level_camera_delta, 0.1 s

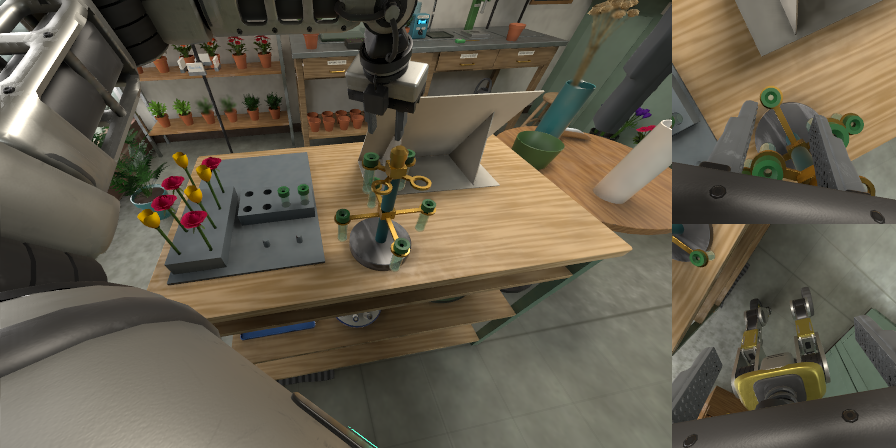R 227 62 122, 0 100 0, 87 0 -50, 110. L 94 217 437, 19 92 34, 87 0 -50, 43. Base. Head 30 48. Camera 484, 0 74 67, 100 0 0

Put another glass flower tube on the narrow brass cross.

R500500500 L463524525497513502500 B500500500
